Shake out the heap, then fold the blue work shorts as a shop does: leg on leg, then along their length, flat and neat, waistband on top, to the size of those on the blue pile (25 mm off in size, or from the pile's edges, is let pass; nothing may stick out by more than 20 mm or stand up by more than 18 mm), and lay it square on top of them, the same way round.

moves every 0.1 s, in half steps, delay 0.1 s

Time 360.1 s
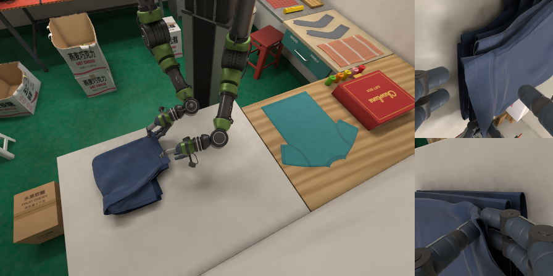C560 R445703366439574473568567531000t500490646i512506647m488506647e451627449 L469697338429571499433433467064t500542646i512460647m488460647e535631420

R508490507495498501500 L502504513
R510488506495498501500 L502506515500498500500t500502500i500498500m500498500
R512486507495496501500 L501506517
R515484507493494503500 L502508520501498498500t500502500i500498500m500497500
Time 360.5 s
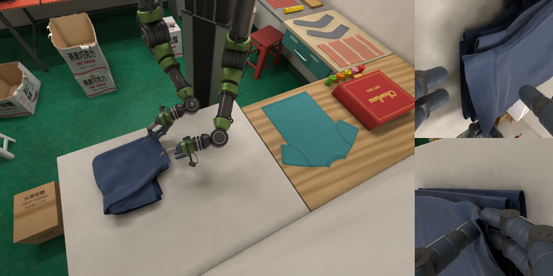C560 R446702367439573470567568530000t500490646i512506647m488506647e451628451 L469698339429571499434433466067t500543646i512458647m488459647e535631422

R516484508493494503500 L501510522m500498500
R516484508492494502500 L501510522t500502500i500498500m500498500
R518484509493494500500 L499510521
R518484509493494500500 L497510520501500498500t500502500
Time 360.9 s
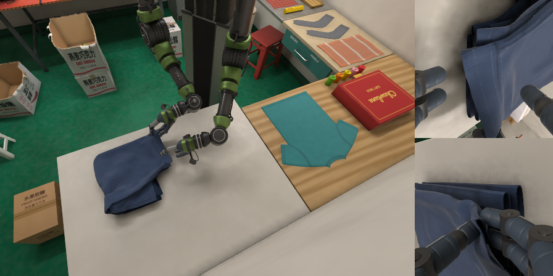C560 R449699368439571465565570530000t500490646i512506647m488506647e450629453 L470700342430571498433434465071t500545646i512456647m488456647e536631424

R518484509493494500500 L495510520i500499500m500499500
R519484507493494500500 L492508521i500498500m500498500
R519484507493494500500 L490508520501498498500t500501500
R518484509492494502500 L490508517
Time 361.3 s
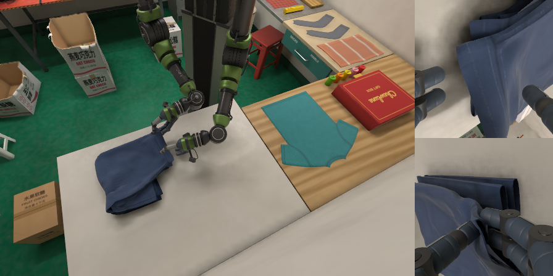C560 R452697369441570460564571529000t500490646i512506647m488506647e449629456 L469702346431572499433435465073t500546646i512455647m488455647e536630426

R516486508 L490508517
R516488508495496501500 L491508515
R513490506495496501500 L493506515
R510492506 L495504511
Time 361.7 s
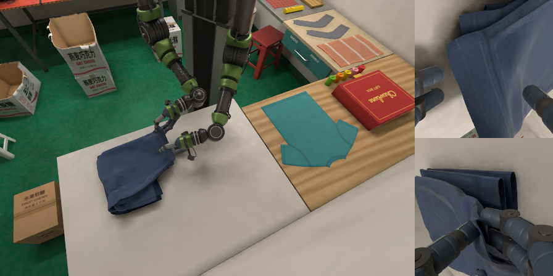C560 R455695369441568456563573528000t500490646i512505647m488506647e449629457 L467704348431572499433435464074t500546646i512454647m488455647e537630427

hold
hold
hold
R501498503
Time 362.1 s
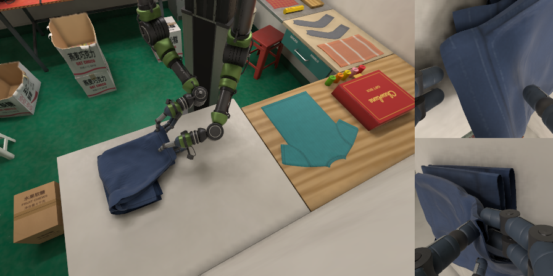C560 R456694370441567455562573528000t500490646i512505647m488506647e449629457 L467704349431572499433435464075t500546646i512454647m488455647e537630427

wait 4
R501494503498498499500 L503498507498500503500i500501500m500501500
R501492503 L504498509495500509500
R501490503 L506500513491500515500t500496500i500503500m500503500
R501488503 L505500515489500519500t500497500
R501488503498498499500 L501500510489500519500t500494500i500504500m500504500
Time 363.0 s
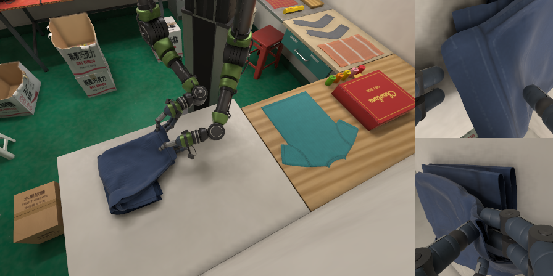C560 R456693370442567454562573528000t500490646i512505647m488506647e448630458 L467704350427568496436431466072t500545646i512456647m488456647e537630428

R499490502 L496500507491500518500t500500499i500501500m500501500
R499492502 L486500501494500513500t500500499i500501500m500501500
L479500496497500510500t500501500
L472500492
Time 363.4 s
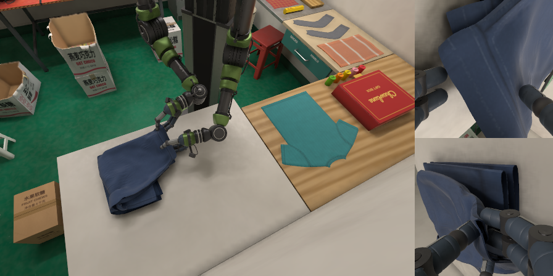C560 R456691370443567453562573528000t500490646i512505647m488506647e447630459 L466704351421561493443423470068t500543645i512458647m488458647e536630425

L471500490
L471498490
L474496489
L480494490
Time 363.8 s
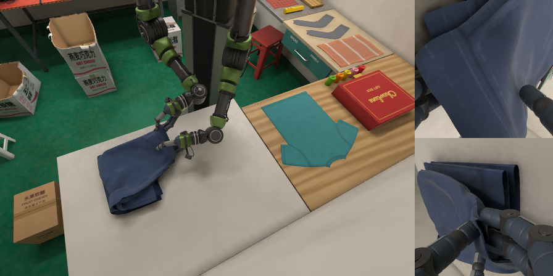C560 R455691370443567453562573528000t500490646i512505647m488506647e447630459 L461704349420560493445422470068t500543645i512458647m488458647e536631422

L487494494
hold
hold
hold
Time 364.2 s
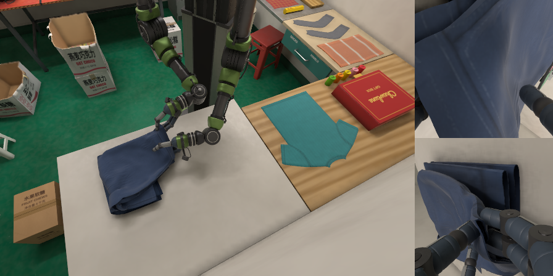C560 R456691370443567453562573528000t500490646i512505647m488506647e447630459 L459703347420560493445422470068t500543645i512458647m488458647e536631421

hold
R501502503 L500494500
R501504503 L502488497
R501508503 L504482493498498499500
R501512503501502503500 L505478491497498498500t500499500
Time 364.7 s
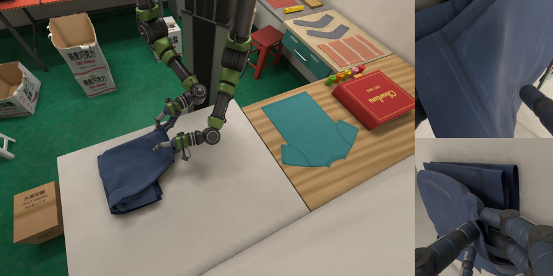C560 R456692370443567453562573528000t500490646i512505647m488506647e447630459 L459702347420560493444422470068t500543645i512458647m488458647e536631421

R502514504 L507480488495496497500t500496500i500503500m500503500
R502516504 L510480483494496499500t500498500
R501516503502502501500 L512484480494496499500t500495500i500504500m500504500
R501518503 L514486478t500499500i500502500m500502500
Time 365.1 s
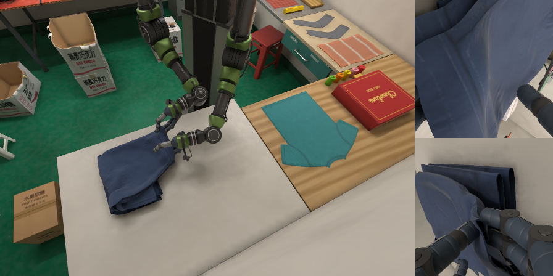C560 R456695370441567454561574528000t500490646i512505647m488506647e449629457 L461699344421561489444422471063t500540645i512460647m488461647e536631423

R501518503502502501500 L513490475495498497500t500496500i500503500m500502500
R500518504 L514490473495496497500t500499500i500501500m500501500
R501516503501502503500 L514492473495496497500t500499500i500502500
R501516503 L515494476494496499500i500501500
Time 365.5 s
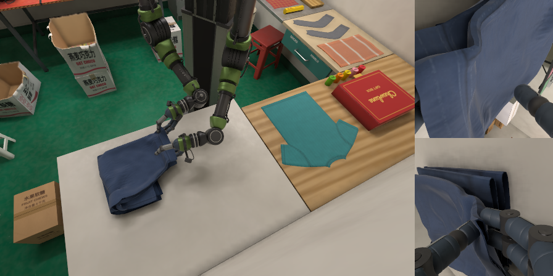C560 R456698370440567455561574528000t500490646i512505647m488506647e451629455 L463698339422562486443422472059t500538646i512462647m488462647e536631422

R501516503502502501500 L515496476494496499500i500502500m500502500
R501516503502502501500 L515498479495496497500i500501500m500501500
R501512503 L510498483495496497500t500496500i500503500m500503500
R501508503 L509498489t500499500i500502500m500502500
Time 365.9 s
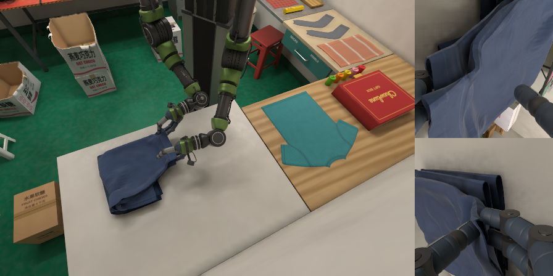C560 R456701370439566456561574528000t500490646i512505647m488506647e453628452 L466697335423562483443422473057t500537646i512463647m488463647e535631421

Lt500496500i500503500m500503500
R501502503 Lt500501500i500501500m500501500
hold
hold
hold
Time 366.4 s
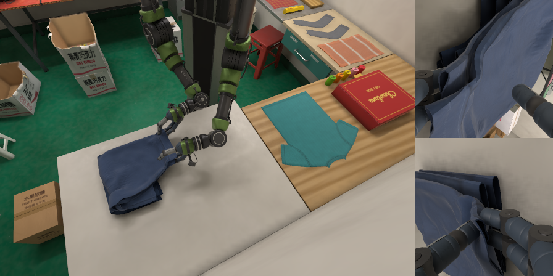C560 R456702370439566457561574528000t500490646i512505647m488506647e454628452 L466697334424562482443422474055t500536646i512465647m488465647e535631421

hold
L501500503497500505500t500498500i500502500m500502500
L502502504494498510500t500492499i500506499m500506499
L507504504491498515500t500498500i500502500m500502500
L507504504490500520500t500489498i500509499m500509499
L508504502491500518500t500498500i500503500m500503500
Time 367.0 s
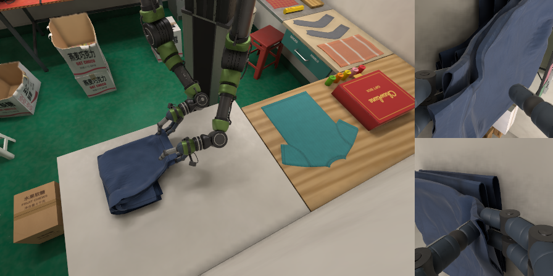C560 R456702370439566457561574528000t500490646i512505647m488506647e454628452 L467698334420557479448418476047t500532645i512468646m488468646e535631419

L506506501493500515500t500494499i500504499m500504499
L503506502t500486497i500511498m500511498
L502504501t500497501i500504501m500504501
L501504503t500498501i500503501m500503501
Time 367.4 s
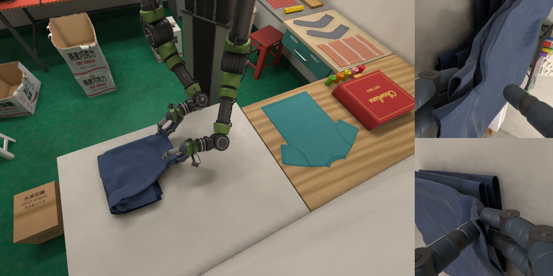C560 R456702370439566457561574528000t500490646i512505647m488506647e454628452 L468699334416550477454413479028t500521643i512476645m488476645e534631416

L501506503500500496500t500500502i500502501m500502501
L501506503503500490500t500500501i500502500m500502500
L501506503506500487500t500493498i500506498m500506498
L498504503508500484500t500497500i500503500m500503500
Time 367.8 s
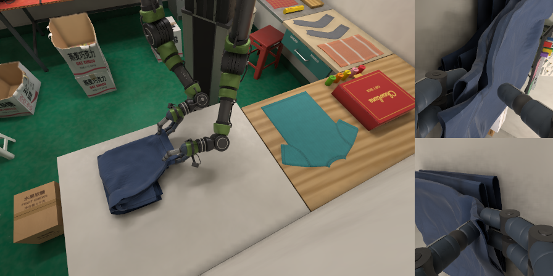C560 R456702370439566457561574528000t500490646i512505647m488506647e454628452 L468700334418552478452415478026t500521645i512478646m488478647e534631416

L498504503510500480500t500496500i500504500m500504500
L499504502509500477500t500498501i500503501m500503501
L501504503509500477500t500497501i500504501m500504501
L501504503508500479500t500496500i500504500m500504500
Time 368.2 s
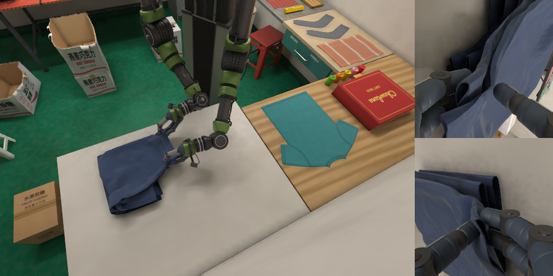C560 R456702370439566457561574528000t500490646i512505647m488506647e454628452 L468701334424562481443422474018t500517645i512482646m488482647e535631419

L502504504508500484500t500495500i500505500m500505500
L503502502506500487500t500495500i500506500m500506500
L503502502t500495500
L503500502500500496500t500495500i500505500m500506500
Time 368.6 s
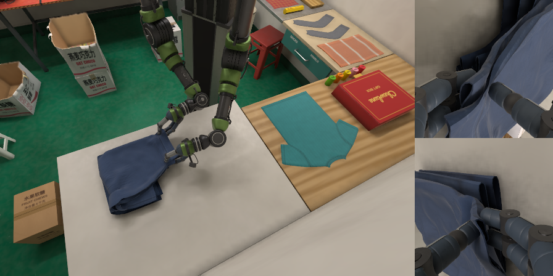C560 R456702370439566457561574528000t500490646i512505647m488506647e454628452 L469702335430570484436429471008t500512645i512487647m488487647e535631421

L501500503t500495500i500506500m500506500
Lt500495500i500506500m500506500
Lt500494499i500507499m500507499
Lt500498499i500508499m500508499
